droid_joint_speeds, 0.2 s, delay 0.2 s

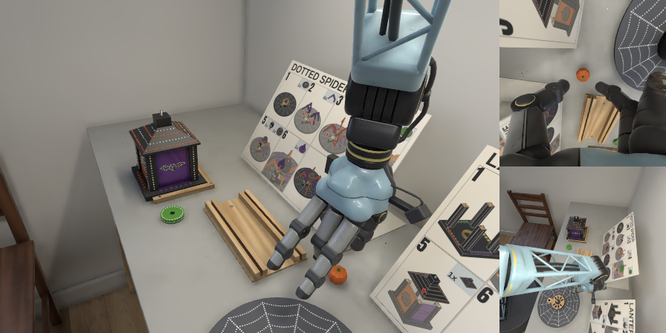R joints 40 58 32 93 -42 42 -149, 748 -213 75, 0 1 -100, -95 30 0, 47, tips 0 -36 175, 30 118 163, 0 34 178, -30 124 157. Torso joints 599. Base. Camera 316 -330 479, 69 51 -52, 61 -79 3

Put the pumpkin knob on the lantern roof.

[-0.05, 0.12, -0.08, -0.03, -0.07, -0.11, 0.04, 0.69, 0.000, 0.000, 0.000, 0.000, 0.000, 0.000, 0.000, 0.000, 0.000, 0.000, 0.000, 0.000, 0.000, 0.000, 0.000, 0.00]
